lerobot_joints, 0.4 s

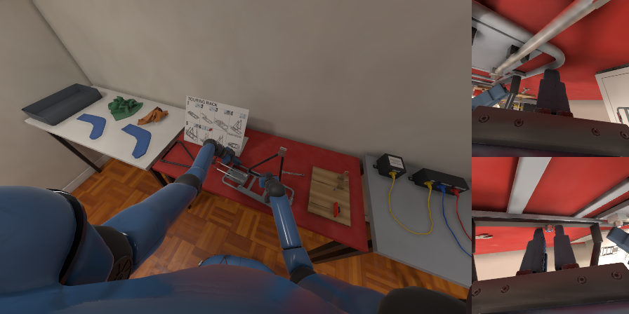R joints -17 2 94 -2 -48 4, 594 -68 36, 72 18 -67, -24 97 1, 16. L joints 3 40 38 46 -75 -94, 669 88 28, 13 -69 -71, 98 18 1, 0. Torso joints 645. Base. Camera 102 12 805, 61 10 -78, 17 -99 0
{"right_j1.pos": -16.8, "right_j2.pos": 2.2, "right_j3.pos": 93.9, "right_j4.pos": -2.3, "right_j5.pos": -48.4, "right_j6.pos": 3.6, "right_grip.pos": 17, "left_j1.pos": 2.7, "left_j2.pos": 39.6, "left_j3.pos": 37.6, "left_j4.pos": 45.9, "left_j5.pos": -75.2, "left_j6.pos": -93.9, "left_grip.pos": 0, "t1.pos": 645.0, "forward.pos": 0.0, "left.pos": 0.0, "turn_left.pos": 0.0}

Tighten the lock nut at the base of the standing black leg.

{"right_j1.pos": -15.8, "right_j2.pos": 2.3, "right_j3.pos": 93.5, "right_j4.pos": 1.1, "right_j5.pos": -47.7, "right_j6.pos": -1.1, "right_grip.pos": 1, "left_j1.pos": 2.6, "left_j2.pos": 40.1, "left_j3.pos": 35.8, "left_j4.pos": 45.6, "left_j5.pos": -74.3, "left_j6.pos": -94.4, "left_grip.pos": 0, "t1.pos": 644.6, "forward.pos": -0.1, "left.pos": 0.1, "turn_left.pos": 0.0}
